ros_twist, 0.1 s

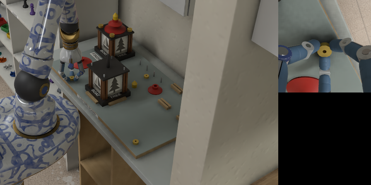R 326 230 33, 0 0 -100, -51 86 0, 17, tips 0 -16 147, 15 8 146, -14 8 146. Base. Camera -397 -1144 1173, 49 62 -62, 81 -58 5

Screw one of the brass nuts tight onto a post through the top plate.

twist: {linear: {x: 0.000, y: 0.000, z: 0.000}, angular: {x: 0.00, y: 0.00, z: 0.00}}
gripper: {position: 0.001}
thumb: {thumb_x: 0.000, thumb_y: 0.000, thumb_z: 0.000}
index: {index_x: 0.013, index_y: -0.005, index_z: 0.003}
middle: {middle_x: 0.000, middle_y: 0.000, middle_z: 0.000}
cmd_vel: {linear: {x: 0.000, y: 0.000}, angular: {z: 0.00}}
